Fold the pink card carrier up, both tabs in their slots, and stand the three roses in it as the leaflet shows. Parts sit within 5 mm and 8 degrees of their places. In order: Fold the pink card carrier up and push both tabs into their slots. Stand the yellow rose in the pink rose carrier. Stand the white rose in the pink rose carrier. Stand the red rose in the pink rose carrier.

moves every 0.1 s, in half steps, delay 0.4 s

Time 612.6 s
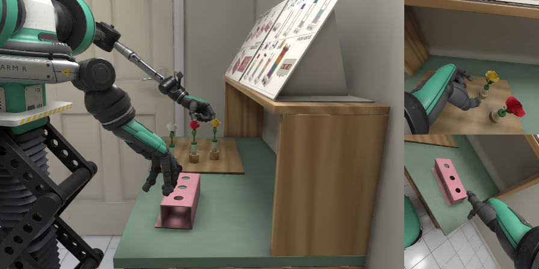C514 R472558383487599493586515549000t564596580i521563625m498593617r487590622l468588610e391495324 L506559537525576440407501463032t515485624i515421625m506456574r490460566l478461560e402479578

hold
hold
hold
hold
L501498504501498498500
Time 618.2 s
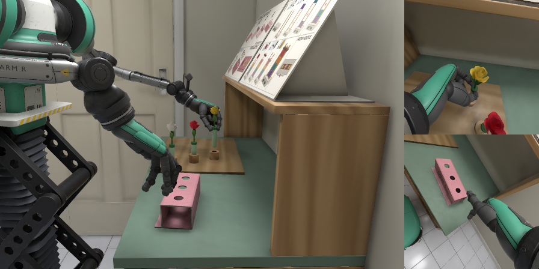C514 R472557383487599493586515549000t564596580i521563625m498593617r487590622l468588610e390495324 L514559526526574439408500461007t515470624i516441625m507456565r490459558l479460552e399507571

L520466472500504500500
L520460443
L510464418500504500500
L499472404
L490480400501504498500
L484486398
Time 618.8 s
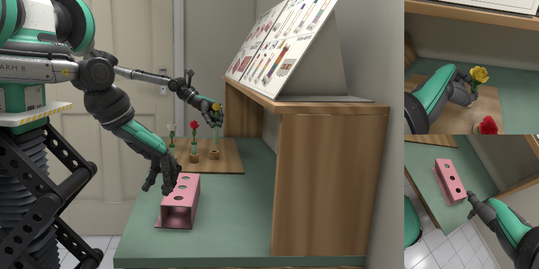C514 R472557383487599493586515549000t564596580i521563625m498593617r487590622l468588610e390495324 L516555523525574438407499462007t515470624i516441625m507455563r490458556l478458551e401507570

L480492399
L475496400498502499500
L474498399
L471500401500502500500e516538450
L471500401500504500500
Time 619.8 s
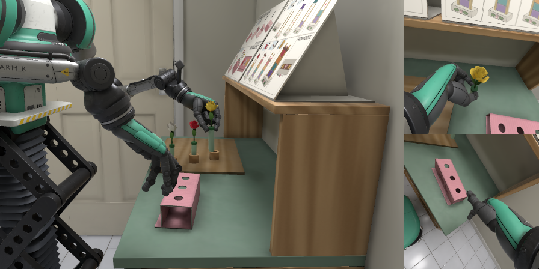C514 R472557383487599493586515549000t564596580i521563625m498593617r487590622l468588610e390495324 L508549472522574437406500466007t515470624i516441625m507455563r490458556l478458551e409531548

L466510404t502485496r500499499e507522436
L466510406500502500500
L463512407500502500500
L466510412
L469512423500502500500e510504455
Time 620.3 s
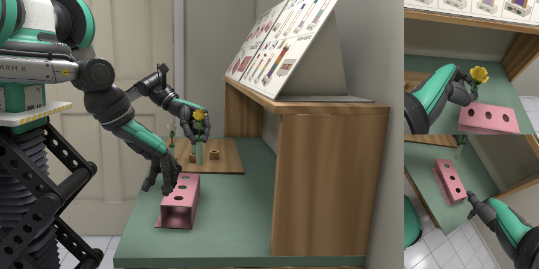C514 R472557383487599493586515549000t564596580i521563625m498593617r487590622l468588610e390495324 L499551446521574437405500468007t515470624i516441625m507455563r490458556l478458551e411541530

L476512442e524496480
L485512463500502500500e518496488
L493506481
hold
L498500499
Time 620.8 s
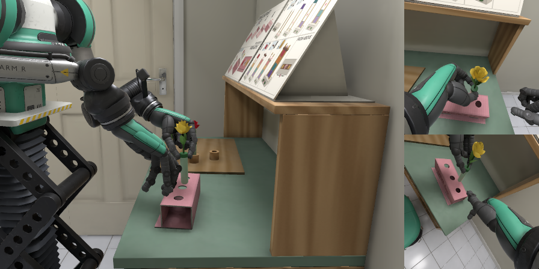C514 R472557383487599493586515549000t564596580i521563625m498593617r487590622l468588610e390495324 L490555422520574436405500469007t515470624i516441625m507455563r490457556l478458551e412545513

hold
hold
hold
L502510501
L502520501499500502500
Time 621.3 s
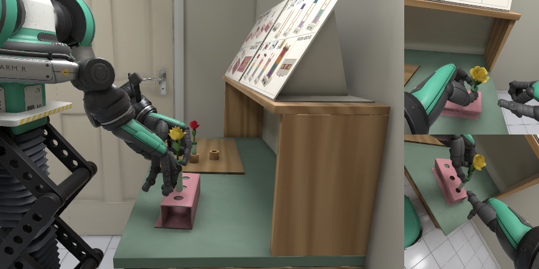C514 R472557383487599493586515549000t564596580i521563625m498593617r487590622l468588610e390495324 L488556417520574436405500470007t515470624i516441625m507455563r490457556l478458551e414544511

L502524501
L502522501
L500522500
L498526499
L500536500t503485496
L500542500
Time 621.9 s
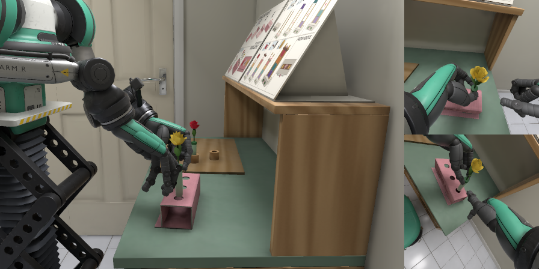C514 R472557383487599493586515549000t564596580i521563625m498593617r487590622l468588610e390495324 L489560417519574436405499470007t515470624i516441625m507455563r490457556l478458551e413545512

L500542500e495500505
L498536499e496500505
L499528502
L498520499
L500510500
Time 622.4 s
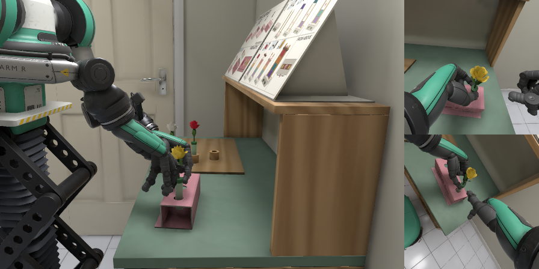C514 R472557383487599493586515549000t564596580i521563625m498593617r487590622l468588610e390495324 L489568417519574436405499470007t515470624i516441625m507455563r490457556l478458551e411545512

hold
hold
L500500500500500500500
hold
hold
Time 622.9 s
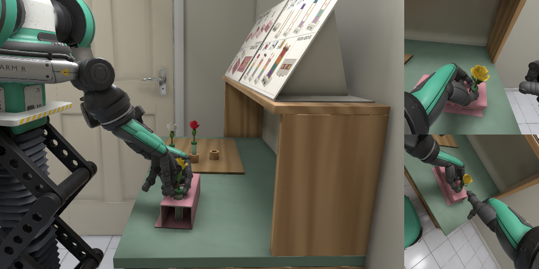C514 R472557383487599493586515549000t564596580i521563625m498593617r487590622l468588610e390495324 L489575417519574436405499470007t517470624i516441625m507455563r490457556l478458551e410545512

Lt500486496
L500500500
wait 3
Lt500486496i502513496
L500502500500498500500t500493498i501506498
L500504500500496500500t500501500i500500499
L498504499500494500500i500499500
L498504499500494500500t500502500i500499500
L500500500500494500500t500502500i500498500
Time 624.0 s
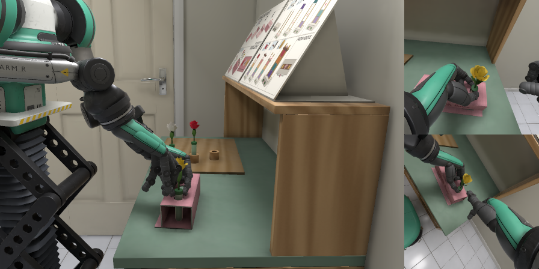C514 R472557383487599493586515549000t564596580i521563625m498593617r487590622l468588610e390495324 L489575417519574436405499470007t516470624i516441625m507455563r490457556l478458551e410545512

Lt500503500i500497500
L500500500500496500500t499508500i499489500m500500502r500501502l500501501
L500500500500494500500t499513500i499485500m500501507r500502506l501502505
L498500499500494500500i499486500m500501505r500501504l500502504
L498496501500496500500m499500506r500501507l501502506
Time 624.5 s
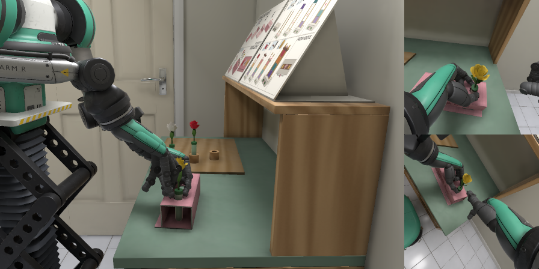C514 R472557383487599493586515549000t564596580i521563625m498593617r487590622l468588610e390495324 L489575417522574437406499466011t516472624i516439625m507455563r490457556l478458551e409546511

L494482515t500502500i500496500m499500506
L487468534500498500500r500501505l501501504
L470468556500498500500r500500502
L457478575500498500500e464494573
L448490585500498500500r500500501e456488585
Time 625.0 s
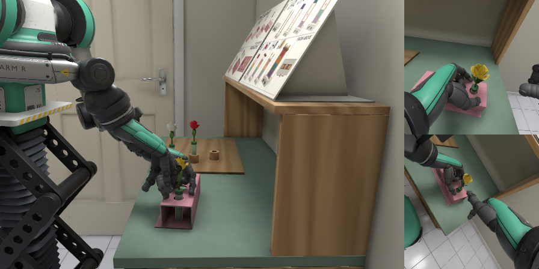C514 R472557383487599493586515549000t564596580i521563625m498593617r487590622l468588610e390495324 L488575417525574437408499462031t515485624i515422625m507456569r490459561l478460555e407546509

L447500589500498500500e449480588
L449506590500498500500e447472589
L449508588500498500500e449462590
L451510590500498500500e451450590
L454510591500498500500e455440589
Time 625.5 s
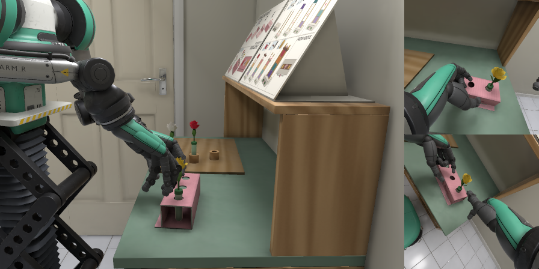C514 R472557383487599493586515549000t564596580i521563625m498593617r487590622l468588610e390495324 L480569432526574438408499460032t515486624i515421625m506456574r490460566l479461559e400545524

L458510594500498500500e460430586
L460510595500496500500e467420584
L464510596
L467508597500498500500
L473504600502496501500
